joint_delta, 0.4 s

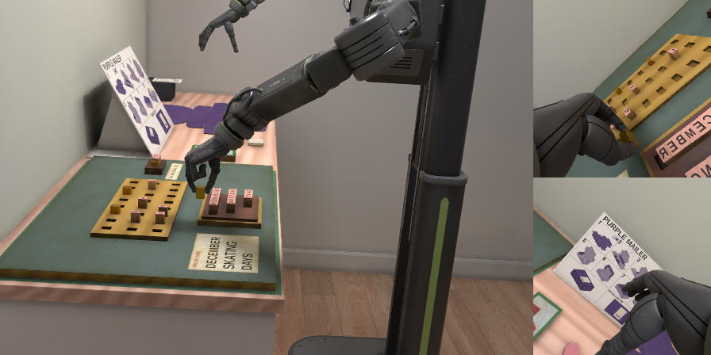R joints -15 133 -7 121 78 -21 59, 475 -352 1101, 0 0 -100, 100 0 0, 81, tips 13 -10 103, 18 89 104, 3 90 105, -11 90 102, -24 88 86. L joints 78 75 -113 115 28 -41 75, 463 326 895, 1 0 -100, -100 -1 -1, 6, tips 13 -26 104, 13 -51 105, 5 -38 53, -9 -35 48, -18 -34 43. Torso joints 798. Base. Camera 359 1654 1343, -2 -95 -30, -100 0 6

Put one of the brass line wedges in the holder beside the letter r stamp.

R498500501499500500501500 L448513497515423509551494t501488497i501510497m500500500r500500500l500500500 B500500500
